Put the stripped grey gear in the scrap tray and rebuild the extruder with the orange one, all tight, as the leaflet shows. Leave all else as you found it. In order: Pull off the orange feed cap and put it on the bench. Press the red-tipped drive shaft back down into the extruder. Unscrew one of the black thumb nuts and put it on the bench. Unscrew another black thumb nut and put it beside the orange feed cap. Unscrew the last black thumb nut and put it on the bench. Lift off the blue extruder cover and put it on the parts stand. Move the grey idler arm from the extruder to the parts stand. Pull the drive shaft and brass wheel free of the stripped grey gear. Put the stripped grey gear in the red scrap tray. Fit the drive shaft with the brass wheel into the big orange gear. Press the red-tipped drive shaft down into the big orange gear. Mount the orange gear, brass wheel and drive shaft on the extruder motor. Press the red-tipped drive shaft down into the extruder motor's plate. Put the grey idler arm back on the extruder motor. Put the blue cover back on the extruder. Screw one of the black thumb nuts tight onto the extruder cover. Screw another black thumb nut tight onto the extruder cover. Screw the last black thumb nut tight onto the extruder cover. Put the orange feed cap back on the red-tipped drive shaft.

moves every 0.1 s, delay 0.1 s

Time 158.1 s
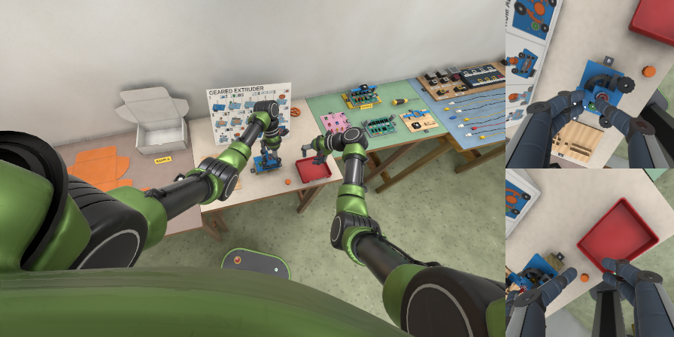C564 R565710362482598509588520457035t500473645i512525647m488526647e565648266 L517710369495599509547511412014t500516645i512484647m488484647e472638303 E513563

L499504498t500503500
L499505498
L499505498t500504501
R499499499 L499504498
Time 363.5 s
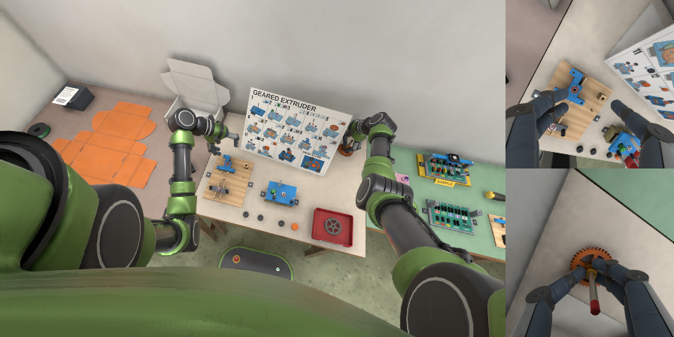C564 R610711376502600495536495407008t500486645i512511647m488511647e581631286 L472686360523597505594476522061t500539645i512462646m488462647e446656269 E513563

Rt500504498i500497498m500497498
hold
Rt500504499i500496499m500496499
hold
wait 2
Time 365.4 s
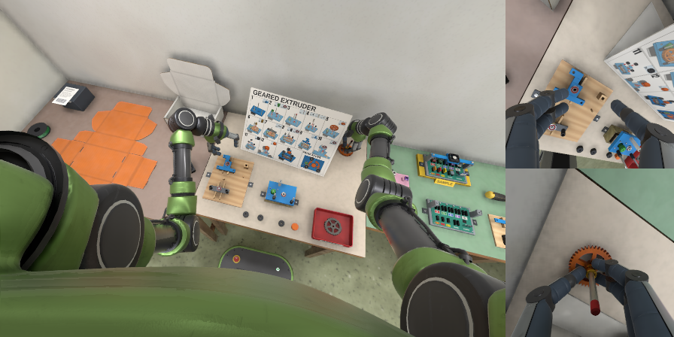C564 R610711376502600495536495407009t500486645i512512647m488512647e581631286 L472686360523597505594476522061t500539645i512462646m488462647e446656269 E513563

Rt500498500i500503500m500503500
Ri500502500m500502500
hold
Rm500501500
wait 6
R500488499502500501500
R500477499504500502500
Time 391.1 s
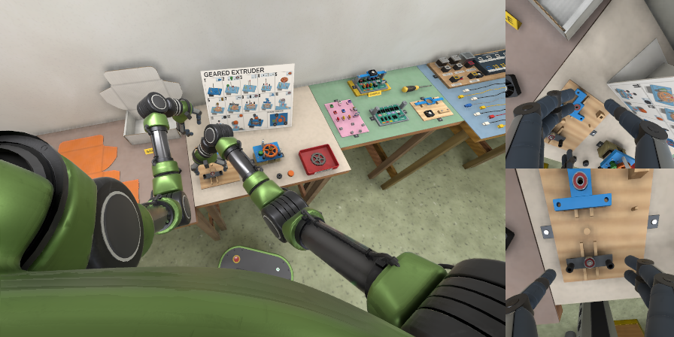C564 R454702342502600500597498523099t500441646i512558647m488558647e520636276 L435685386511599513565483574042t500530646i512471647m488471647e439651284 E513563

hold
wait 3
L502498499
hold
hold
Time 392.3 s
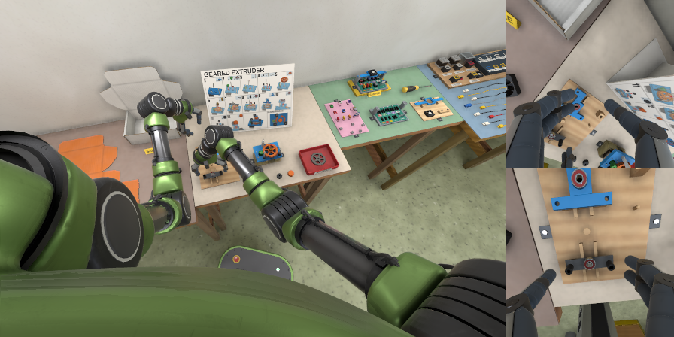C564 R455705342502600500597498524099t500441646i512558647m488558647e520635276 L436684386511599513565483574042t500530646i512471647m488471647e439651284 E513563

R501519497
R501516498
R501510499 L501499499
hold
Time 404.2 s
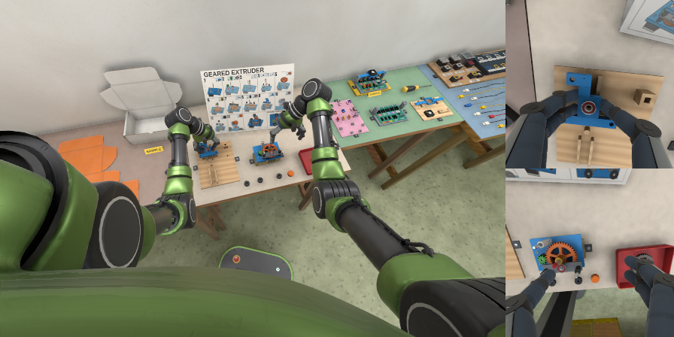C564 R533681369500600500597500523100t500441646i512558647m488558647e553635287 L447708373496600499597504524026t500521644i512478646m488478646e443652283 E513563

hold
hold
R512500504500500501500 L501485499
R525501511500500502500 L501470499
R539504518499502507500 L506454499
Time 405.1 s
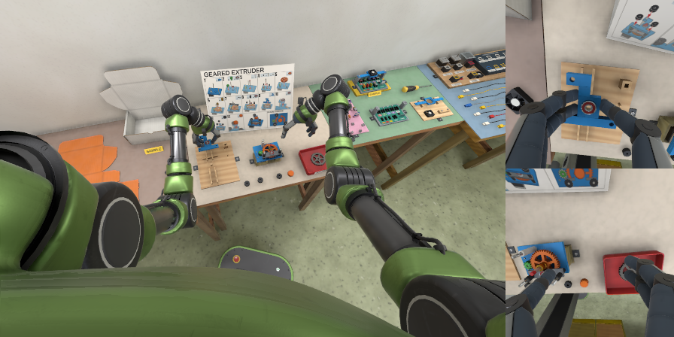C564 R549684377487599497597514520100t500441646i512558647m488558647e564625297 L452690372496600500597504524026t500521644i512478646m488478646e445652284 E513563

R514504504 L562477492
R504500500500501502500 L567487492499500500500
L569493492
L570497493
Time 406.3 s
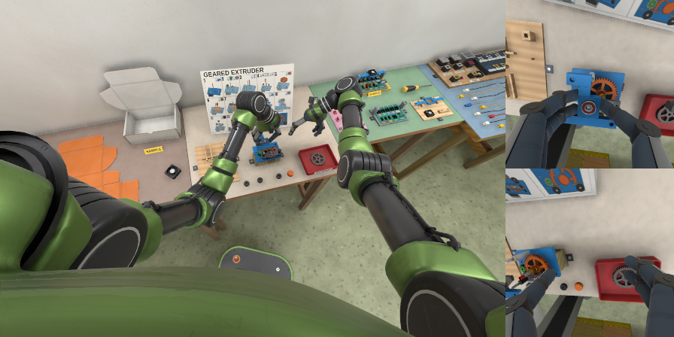C564 R553686379480598496596521518100t500441646i512558647m488558647e567621300 L515684366494600498597506524026t500521644i512478646m488478646e464648288 E513563

hold
hold
hold
hold
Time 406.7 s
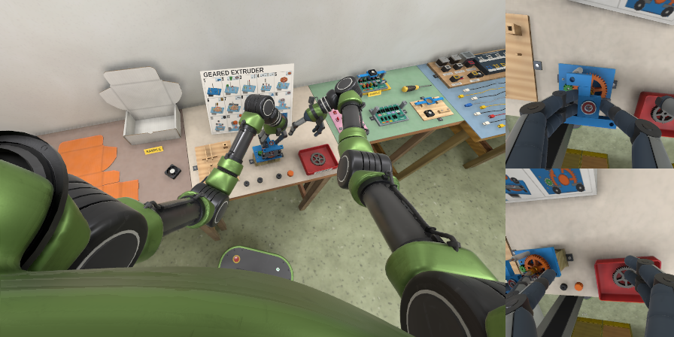C564 R553686379480598496596521518100t500441646i512558647m488558647e567621300 L518686366495600498597506524026t500521644i512478646m488478646e465648287 E513563

hold
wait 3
R498498498 L498499499
hold
hold
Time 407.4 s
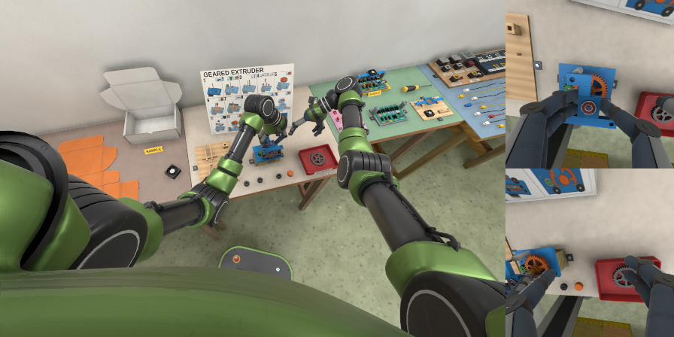C564 R553686379480598496596521518100t500441646i512558647m488558647e567621300 L518686366495600498597505524026t500521644i512478646m488478646e465648287 E513563

Lt500488496i500512496
hold
hold
L499501499
L499502499
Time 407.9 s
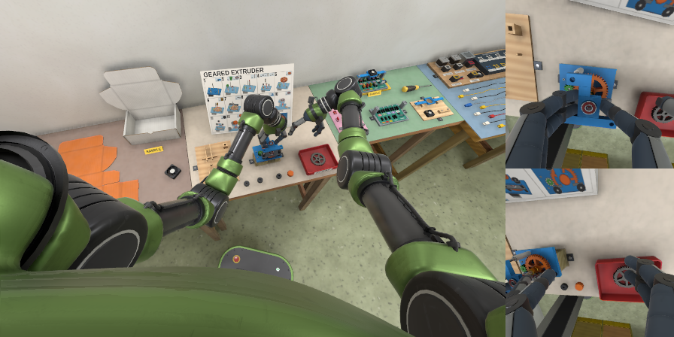C564 R553686379480598496596521518100t500441646i512558647m488558647e566621299 L518686366495600498597505523026t500521644i512478646m488478646e465648287 E513563

L499503499
L499503500
L499503500
L500503499
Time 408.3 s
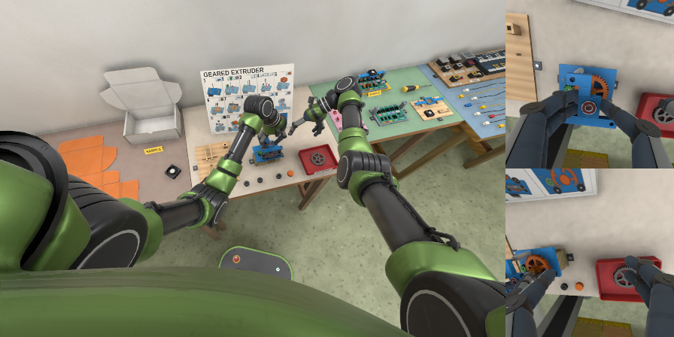C564 R553686379480598496596521518100t500441646i512558647m488558647e567621299 L518688366495600498597505523026t500521644i512478646m488478646e464648287 E513563

L500502499
hold
hold
hold
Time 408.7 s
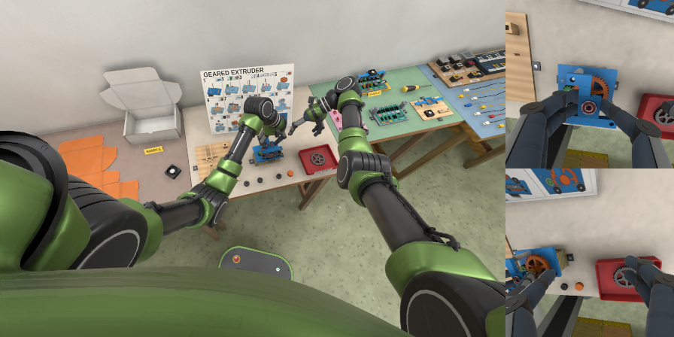C564 R553686379480598496596521518100t500441646i512558647m488558647e567621299 L518688366495600498597505523026t500521644i512478646m488478646e464648287 E513563

hold
L500500499
L500501499500500499500
L500503499
L499504499
L499505499
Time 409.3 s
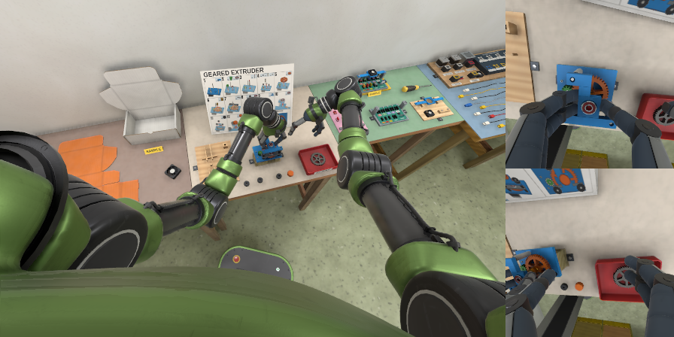C564 R553686379480598496596521518100t500441646i512558647m488558647e567621299 L518689366496600498597505523026t500521644i512478646m488478646e464649287 E513563

L499506499
L500507499
L500508499t500491497i500509497m500509497
Lt500497499i500503499m500503499
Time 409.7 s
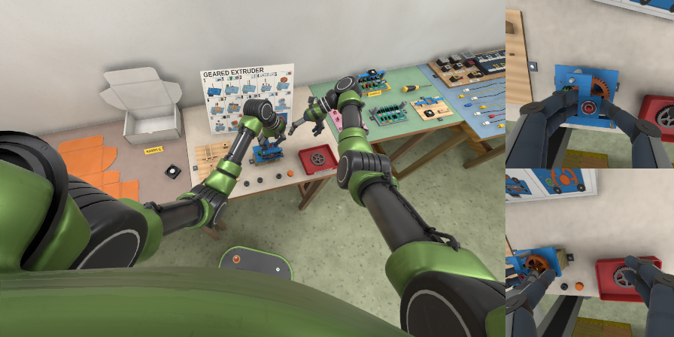C564 R553686379480598496596521518100t500441646i512558647m488558647e566621299 L518692366496600498597505523026t500521644i512478646m488478646e464649287 E513563

Lt500501500i500499500m500499500
Lt500502500i500498500m500498500
Lt500503500i500497500m500497500
Lt500504500i500496500m500496500
Lt500506500i500495500m500495500
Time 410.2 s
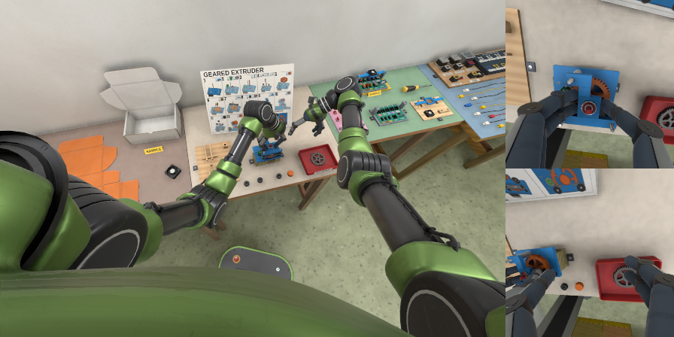C564 R553686379480598496596521518100t500441646i512558647m488558647e567621300 L518693366496600498597505523031t500524645i512476646m488476646e464649286 E513563

hold
Lt500503501
Lt500502501
hold
hold
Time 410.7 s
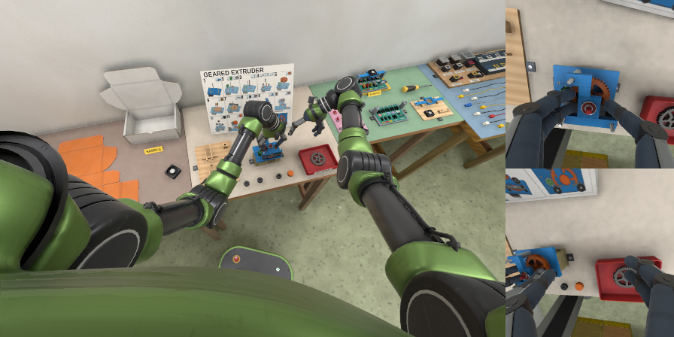C564 R553686379480598496596521518100t500441646i512558647m488558647e567621299 L518693366496600498597505523042t500530646i512471646m488471646e464649286 E513563

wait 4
R500497498 L499498499
R500491498e501489503 L499492499e501491502
R500483498e501480503 L499483499e501482502
R499473499e500471503 L500474499e501474502
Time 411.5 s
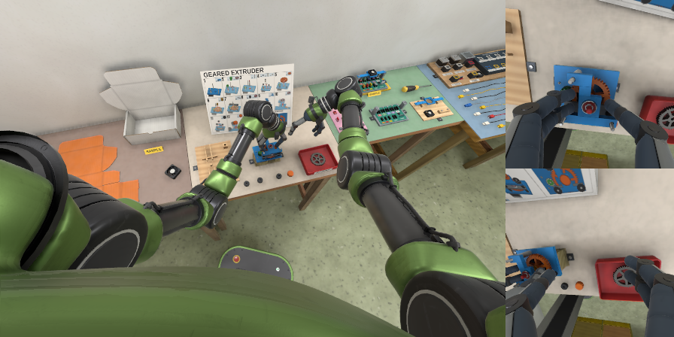C564 R553685379480598496596521518100t500441646i512558647m488558647e566622299 L518692366496600498597505523042t500530646i512471646m488471646e464649286 E513563

R499466498e500469502 L500467499e501471503
R499465498e500469502 L500466499e501470503
R499467498e500469502 L500467499e501470503
R499470498e501468503 L500470499e501471503
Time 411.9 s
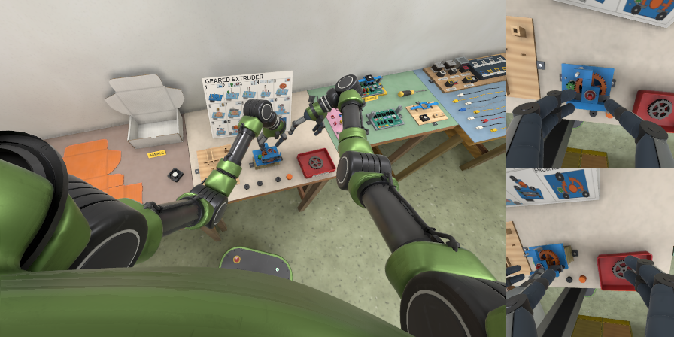C564 R553684379480598496596521518100t500441646i512558647m488558647e566622299 L518691366496600498597505523042t500530646i512471646m488471646e464649287 E513563

R500471498e501468503 L500471499e501471502
R500471498e501468503 L499472499e501471502
R500473498e501467503 L499474499e501471502
R499479498e501467505 L499479499e500472501
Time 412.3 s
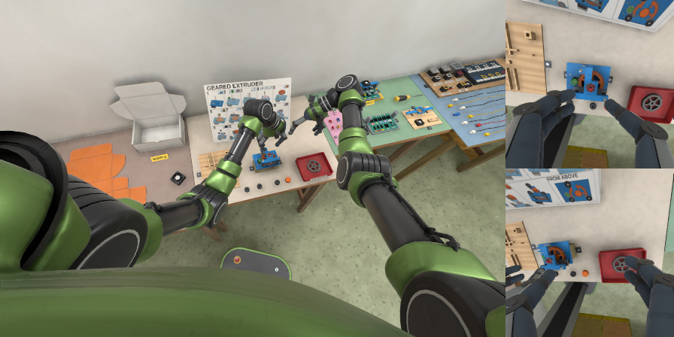C564 R553684379480598496596521518100t500441646i512558647m488558647e566623299 L518691366496600498597505523042t500530646i512471646m488471646e464650286 E513563

R499487498
hold
hold
hold
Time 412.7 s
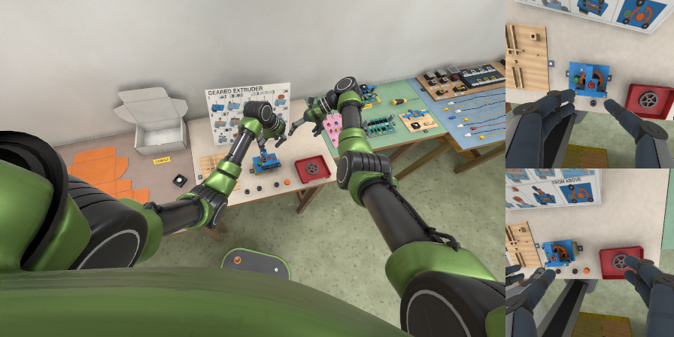C564 R553686379480598496596521518100t500441646i512558647m488558647e567621299 L518693366496600498597505524042t500530646i512471646m488471646e464649286 E513563

R492504488501498499500t500504500i500496500m500496500 L493502489500499500500
R484511475501497497500t500512500i500488500m500488500 L484507478500498500500
R474520460502496496500i500488500m500488500 L474513464500497500500
R467524450502495494500t500511500i500488500m500488500 L467516455501496499500t500496500i500503500m500504500
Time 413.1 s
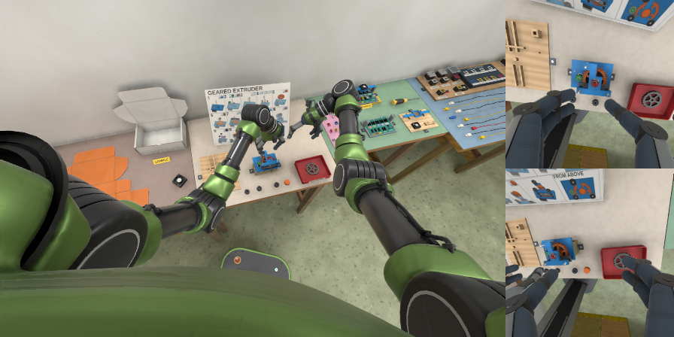C564 R549689372482598496596518521082t500450646i512549647m488549647e563629292 L514695360496600498597505525042t500530646i512471646m488471646e460652280 E513563

R463527444502494494500t500511500i500488500m500488500 L462518449501495499500t500495500i500504500m500505500
R462529442502494493500t500512500i500488500m500488500 L461520447501495499500i500504500
R462530442502494494500t500512500i500488500m500488500 L461521448500495499500t500497499i500502500m500502500
R464531445502494494500t500512500i500488500m500488500 L464524451500495500500t500492498i500505499m500505499
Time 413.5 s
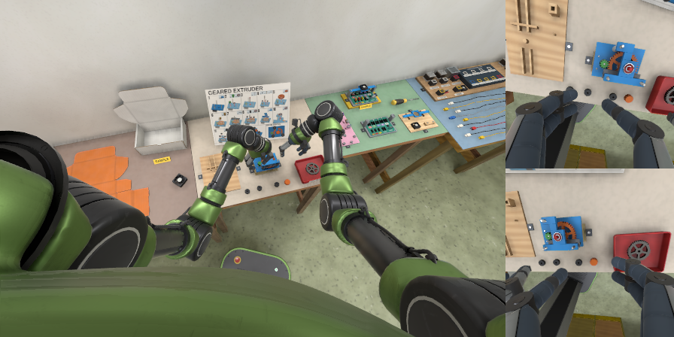C564 R537699355490599498596510528056t500463646i512536647m488536647e556644275 L502702345497600499595503530033t500525645i512475646m488476646e451657262 E513563

R469537452502494494500t500512500i500488500m500488500 L470531459500495500500t500499500i500501500m500501500
R475544462502494494500t500504499i500497500m500497500 L478540468501496500500
R484550474501494495500t500503500i500498500m500498500 L486546480501496499500t500504501i500499501m500498501
R491551485501495495500t500503499i500498499m500498499 L492548489500496499500
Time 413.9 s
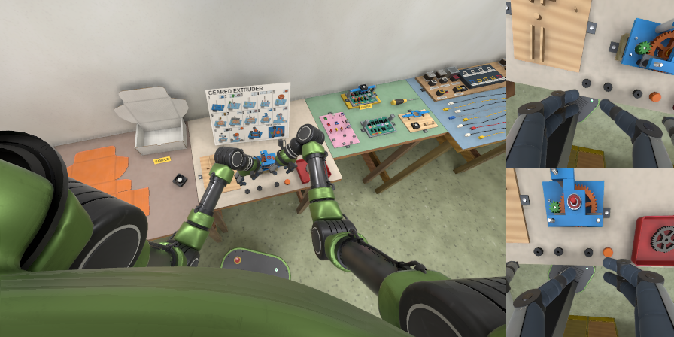C564 R529710343496600500594504534039t500472645i512527647m488527647e553650264 L494712334498600499594502535030t500523645i512476646m488477646e446657250 E513563

R496549493501496496500t500510498i500493499m500493499 L496545495t500501500
R498543497501496496500t500501500i500499500m500499500 L499539498500497500500
R500529498t500506498i500495499m500495499 L500526499
R500514498t500497501i500500501m500500501
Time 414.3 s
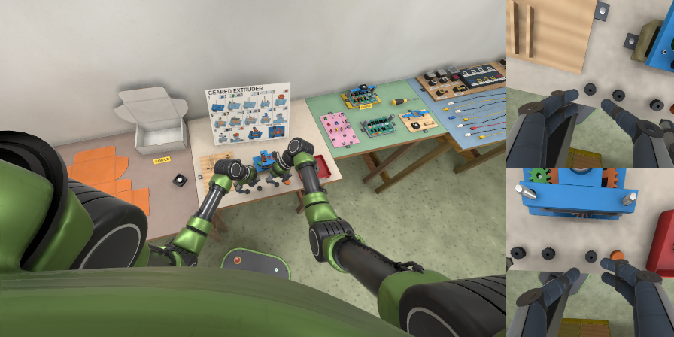C564 R527726340501600500592499538030t500477645i512524646m488524646e551650263 L492726332498600499592502538032t500525645i512476647m488476647e444657247 E513563

hold
hold
Rt500499501
hold
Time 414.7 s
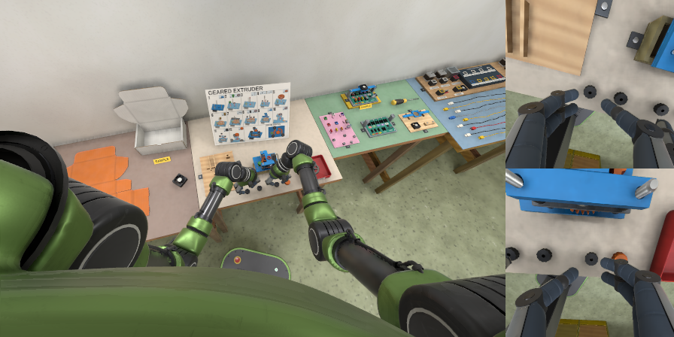C564 R527728340502600501592498539032t500475645i512524647m488524647e550650263 L492728333498600499592502539032t500525645i512476647m488476647e444657247 E513563

hold
hold
hold
R500500500
R501500500
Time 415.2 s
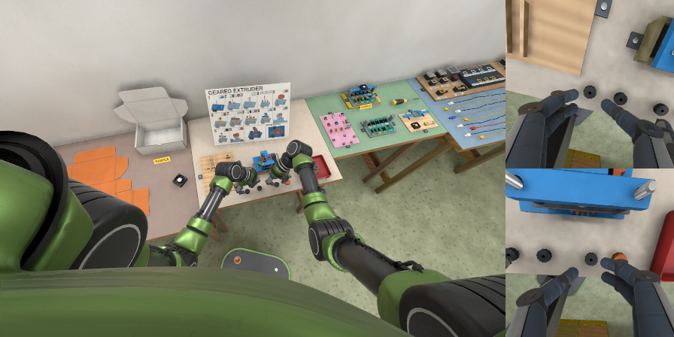C564 R527729340502600501592498539032t500475646i512524647m488524647e550650263 L492728333498600499592502539032t500525645i512476647m488476647e444657247 E513563

L501500499
hold
hold
L500499499
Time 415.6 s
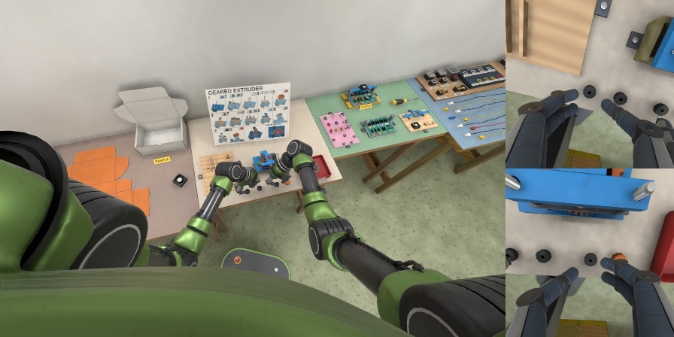C564 R528729340502600501592498539032t500475646i512524647m488524647e551650264 L492728333498600499592502539032t500525645i512476647m488476647e445657247 E513563

hold
R500504499 L500504499
R500513500 L501513499
R500519501 L501520500
R500521501 L501521500
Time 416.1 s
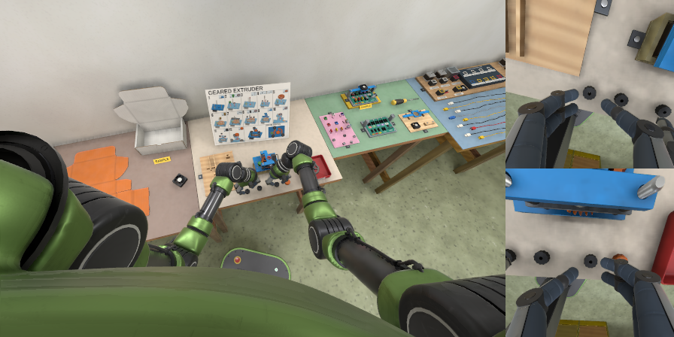C564 R528731341502600501592498539032t500475646i512524647m488524647e551649265 L492731333498600499592502539032t500525645i512476647m488476647e445657248 E513563

R500518500 L501519500
R500515500 L500516500
R500511498 L500512499
R500507499
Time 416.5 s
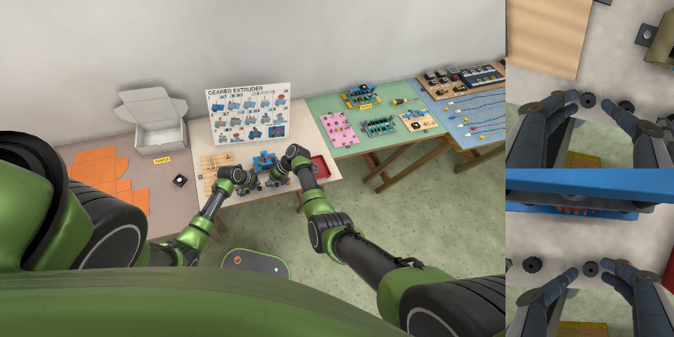C564 R527738341502600501592498539032t500475646i512524647m488524647e550647268 L493738333498600499592502539032t500525645i512476647m488476647e445657249 E513563

hold
R500500499
Rt500505500i500494500m500494500 Lt500492500i500505500m500506500
Lt500490500
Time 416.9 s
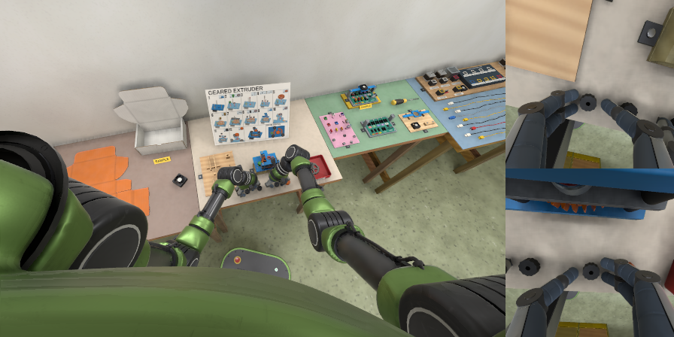C564 R527738341502600501592498539030t500476646i512523647m488523647e550647269 L493738333498600499592502539030t500524645i512476647m488477647e446657250 E513563

Rt500506500i500494500m500494500 Lt500495500i500505500
Rt500506500i500494500m500494500 Lt500495500i500505500m500506500
Rt500506500 Li500505500
Rt500503499i500497499m500497499 Lt500499499i500501499m500502499
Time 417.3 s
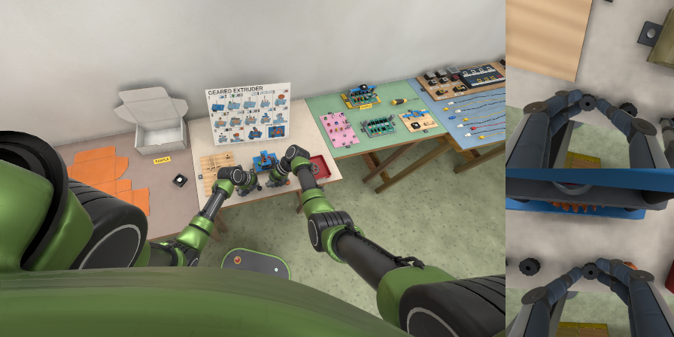C564 R527738341502600501592498539018t500481646i512517647m488517647e550647269 L493738333499600499592502539018t500517646i512482647m488482647e446657250 E513563

Rt500506497i500496498m500495498 Lt500496498i500502499m500503498
Rt500507496i500494497m500494497 Lt500492497i500504498m500505498
Rt500507497i500495498
Rt500507498i500494498m500493498 Li500505498m500506498
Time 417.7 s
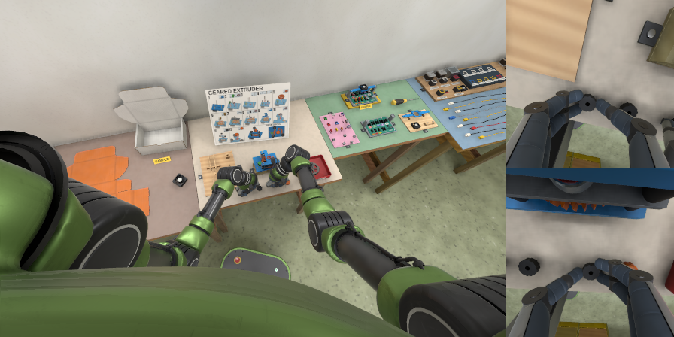C564 R528739341502600501592498539016t500482645i512516646m488516647e550647269 L493738333498600499592502539017t500516645i512482646m488482647e446657250 E513563

Lm500507498
hold
hold
hold
